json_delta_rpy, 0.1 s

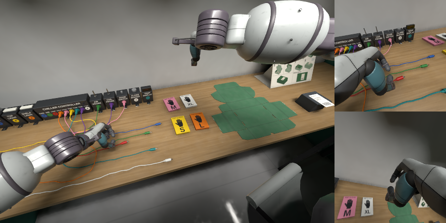R 661 -421 368, 29 -19 -94, 77 -53 35, 6, tips 24 40 133, 26 78 136, 9 54 93. L 625 45 57, -6 -41 -91, -99 14 0, 6, tips 24 -39 133, 26 -77 135, 9 -54 93. Base. Head -27 47. Camera 181 -36 655, 61 -31 -73, -45 -89 0

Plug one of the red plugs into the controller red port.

{"left": {"position": {"x": 0.2, "y": -0.9, "z": -7.3}}}
